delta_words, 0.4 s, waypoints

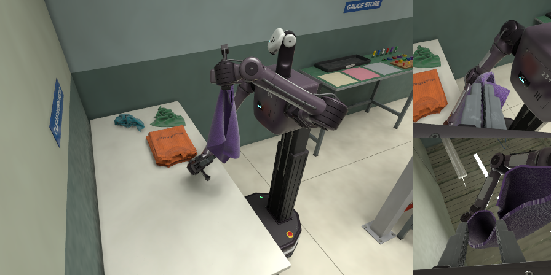R -6 848 955, 45 -74 -49, 74 0 68, 33. L 67 415 935, 8 47 88, 100 0 -10, 3. Base. Camera 1921, -2 60 80, 100 3 0

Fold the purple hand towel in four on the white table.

L right 0 tipaway 0 close 1 B500500500
